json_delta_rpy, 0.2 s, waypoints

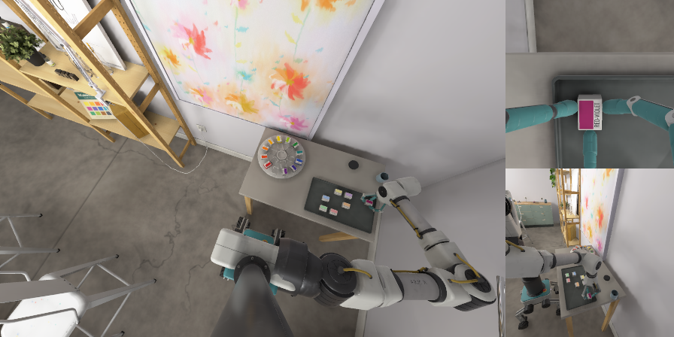R 448 -511 24, 0 0 -100, -84 54 0, 31, tips 0 -22 199, 19 11 199, -18 11 199. Base. Camera 35 5 1129, 34 12 -93, 31 -95 -1

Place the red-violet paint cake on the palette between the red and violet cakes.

{"arm": {"position": {"x": -0.3, "y": -0.5, "z": 0.5}, "grip": 0.15, "thumb": {"thumb_x": 0.0, "thumb_y": 1.7, "thumb_z": 0.0}, "index": {"index_x": -2.0, "index_y": -1.6, "index_z": 0.0}, "middle": {"middle_x": 2.8, "middle_y": -1.9, "middle_z": 0.0}}}
